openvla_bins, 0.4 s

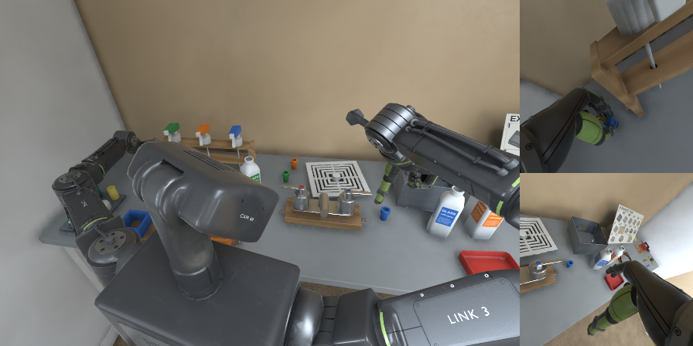R 313 39 618, 5 79 61, 89 -32 33, 96, tips 15 -12 123, 23 106 124, 6 106 125, -9 40 67, -21 39 60. L -460 -34 1193, 5 78 62, -2 63 -78, 13, tips 15 -32 124, 24 -59 125, 6 -61 125, -10 -40 64, -21 -39 58. Base. Camera 716, -5 -79 -61

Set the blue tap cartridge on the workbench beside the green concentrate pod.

128 128 128 128 128 128 255 128 128 128 128 128 128 128 128 128 128 128 128 128 128 128 127 103 100 128 128 128 0 128 128 128 128 128 128 128 128 128 128 128 125 128 128 125 128 128 128
